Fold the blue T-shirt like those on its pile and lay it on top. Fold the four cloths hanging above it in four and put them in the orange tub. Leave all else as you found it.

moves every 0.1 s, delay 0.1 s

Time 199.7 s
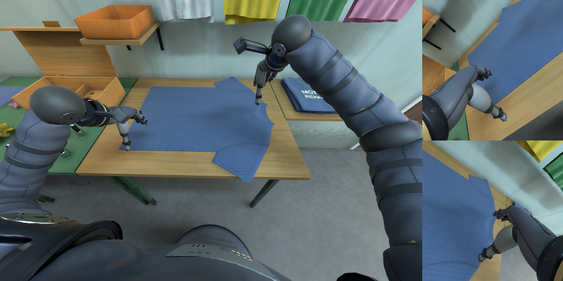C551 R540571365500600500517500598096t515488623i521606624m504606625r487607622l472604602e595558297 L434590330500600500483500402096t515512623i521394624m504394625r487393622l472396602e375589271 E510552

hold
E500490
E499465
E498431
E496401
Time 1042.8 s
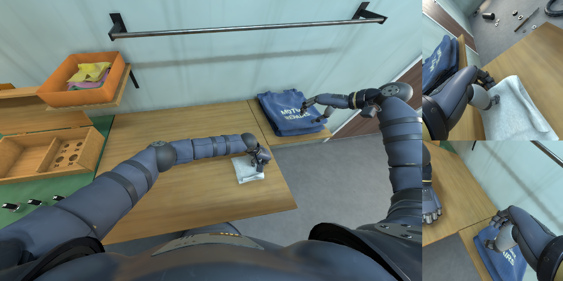C554 R603606358483598511432481571037t515521625i521572626m504572625r488573622l472576609e621589264 L555658327493600499402493479018t515468623i521436624m504433625r487437622l472435610e459592302 E497554

L498500499i500506499m500503499r500501500
L498500500i500505499m500503499r500502500l500502500
L498500500t501495499m500503500r500503500
L498500499i500506499r500503500l501503500
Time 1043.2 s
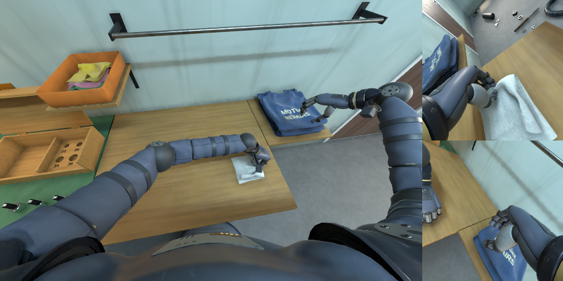C554 R603606358483598511432481571037t515521625i521572626m504572625r488573622l472576609e622589264 L554658327493600499402493479004t515458621i521440624m504437624r487439622l472437610e459592302 E497554

L498500499t501495499m500502500
L498500500t501494498i500507498m500503499r500503500l500503500
L498500500
L498500500t501493498i499507498
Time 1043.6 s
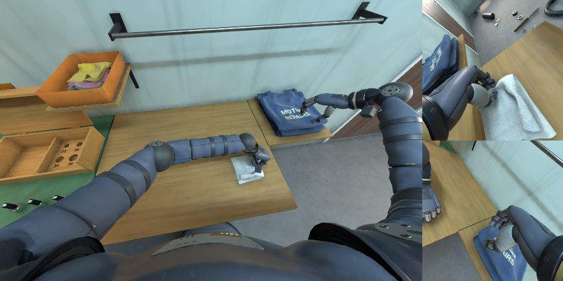C554 R603606358483598511432481571037t515521625i521572626m504572625r488573622l472576609e621589264 L554658326493600499402493479002t515457621i521441624m504440624r487442622l472440610e458592303 E497554

hold
L499501500m501502500r500501500l500501500
Li500508498m501503500r500502500
Lt502492497l500502500
L499501500m500503499r500502500
Li499508497m500503499r500502500
Lt501491497
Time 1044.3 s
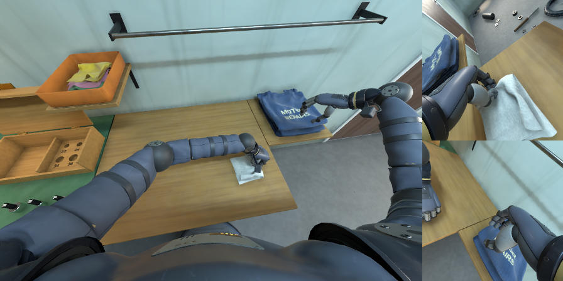C554 R603606358483598511432481571037t515521625i521572626m504572625r488573622l472576609e621589264 L553657326493600499402493479001t515457622i522442625m504441624r487444622l472443610e457592303 E497554

hold
Li499509497l501501500
Lm500503499
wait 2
L497497500t502490496
L494493499500500499500
L491488499m500503499
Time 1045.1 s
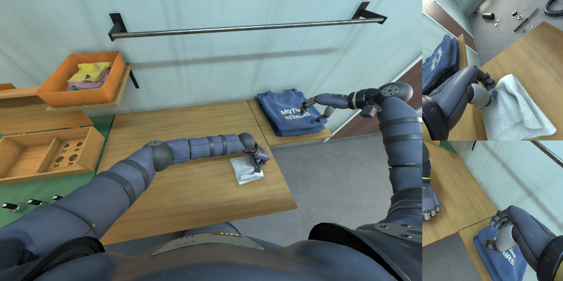C554 R603606358483598511432481571037t515521625i521572626m504572625r488573622l472576609e621589264 L552656326494600499402494479001t515457622i520442625m504442624r487445622l473444610e455592303 E497554

L490483498500500498500r500501500
L489481498500500498500
L489481497500500498500
L489481498
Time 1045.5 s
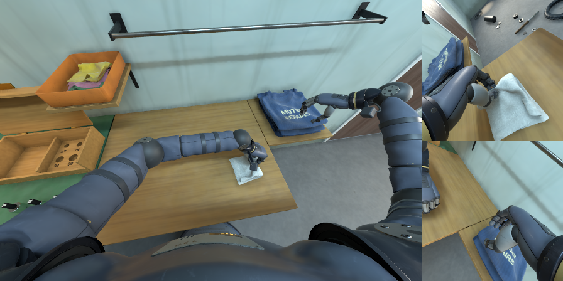C554 R603606358483598511432481571037t515521625i521572626m504572625r488573622l472576609e622589264 L548649325497600499402496479000t515457622i520442625m504442625r487446622l473444610e448591305 E497554

L489481499500500499500
L489482498500500499500
L489482498500500499500
L489482499500499499500e486490505
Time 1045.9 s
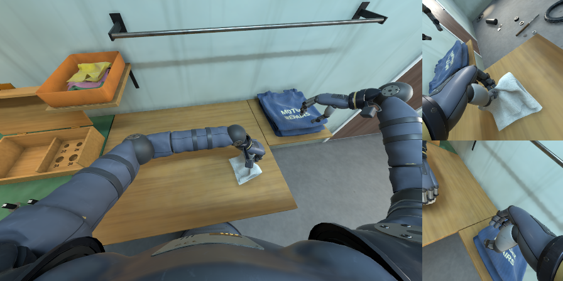C554 R603606358483598511432481571037t515521625i521572626m504572625r488573622l472576609e621589264 L543642324498600499402498479000t515457622i520442625m504442625r487446622l473444610e443589306 E497554

L489482499
L488482499500499499500
L488482500
L488482500500499499500
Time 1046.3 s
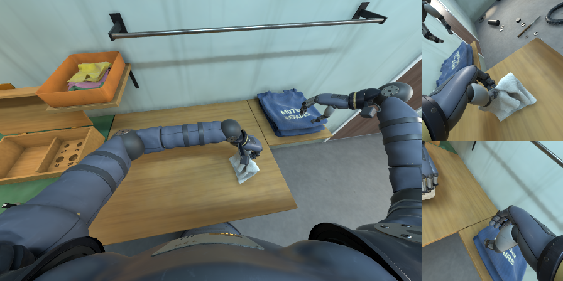C554 R603606358483598511432481571037t515521625i521572626m504572625r488573622l472576609e621589264 L538634324500600500402500478000t515457622i520442625m504442625r487446622l473444610e437585308 E497554

L487483500500499500500
L486484501500499500500
L485484501500498500500
L485485501500498500500
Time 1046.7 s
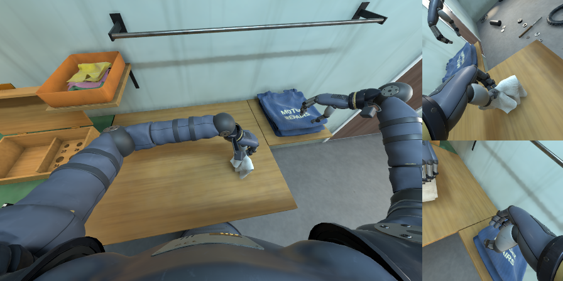C554 R603606358483598511432481571037t515521625i521572626m504572625r488573622l472576609e621589264 L532626325500600500403500476000t515457622i520442625m504442625r487446622l473444610e429582309 E497554

L485485502500498500500
L484486503500497500500
L483488503500497500500
L484489503500497500500
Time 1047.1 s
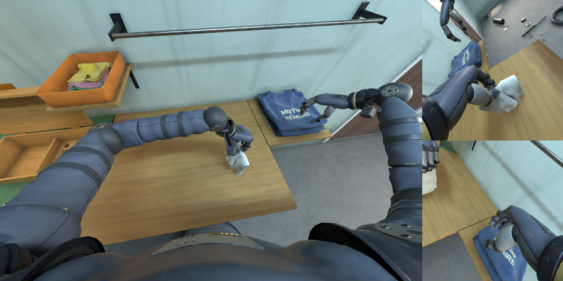C554 R603606358483598511432481571037t515521625i521572626m504572625r488573622l472576609e621589264 L526620326501600500404501472000t515457622i520442625m504442625r487446622l473444610e424579309 E497554

L486491503500497500500
L490493502
L493495501499499501500
hold
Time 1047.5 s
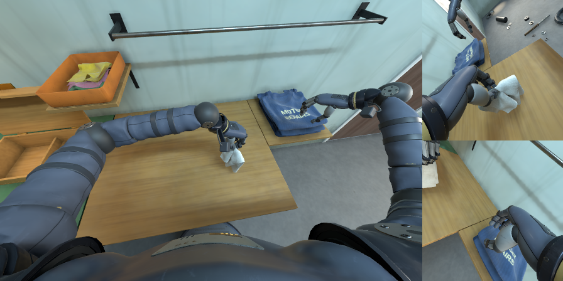C554 R603606358483598511432481571037t515521625i521572626m504572625r488573622l472576609e622589264 L521617327501600500405501469000t515457622i520442625m504442625r487446622l473444610e419578308 E497554

hold
hold
hold
hold
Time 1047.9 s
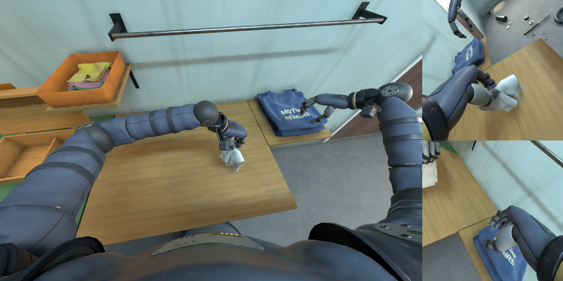C554 R603606358483598511432481571037t515521625i521572626m504572625r488573622l472576609e621589264 L520616327500600500405500469000t515457622i520442625m504442625r487446622l473444610e418577308 E497554

hold
hold
hold
hold
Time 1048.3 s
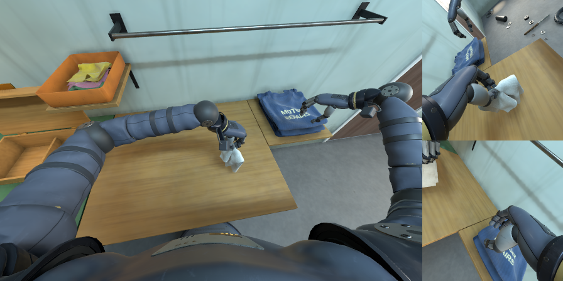C554 R603606358483598511432481571037t515521625i521572626m504572625r488573622l472576609e621589264 L520616327500600499405500469000t515457622i520442625m504442625r487446622l473444610e418577308 E497554

hold
hold
hold
hold
hold
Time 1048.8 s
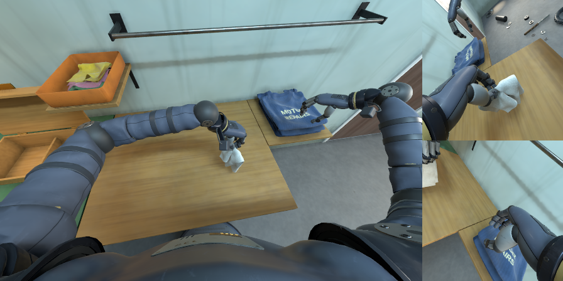C554 R603606358483598511432481571037t515521625i521572626m504572625r488573622l472576609e622589264 L520616327500600499405500469000t515457622i520442625m504442625r487446622l473444610e419577308 E497554

hold
B500500505
B500500519
R499500500 L499500500 B500500536
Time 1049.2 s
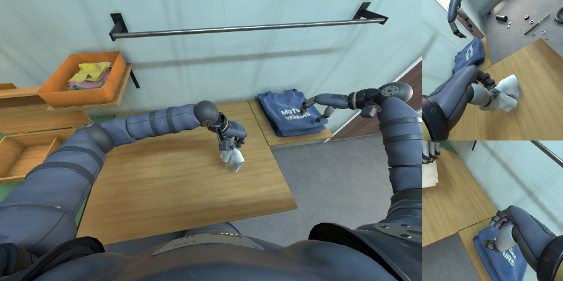C554 R603606358483598511432481571037t515521625i521572626m504572625r488573622l472576609e621589265 L520616327500600500405499469000t515457622i520442625m504442625r487446622l473444610e418577309 E497554

R497500501 L497500501 B500500545
B500500540
B500500525
R502499499
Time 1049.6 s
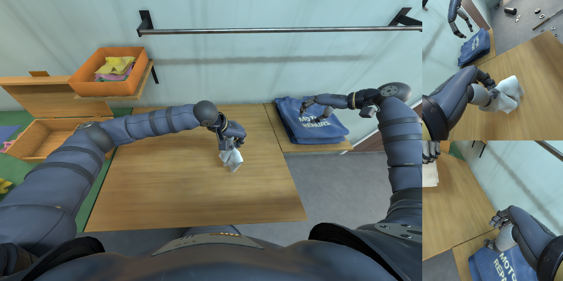C554 R603606358484598510432481571037t515521625i521572626m504572625r488573622l472576609e623589263 L520617327500600499405500469000t515457622i520442625m504442625r487446622l473444610e420577309 E497554

R504500498 L504499498
hold
hold
L498500501
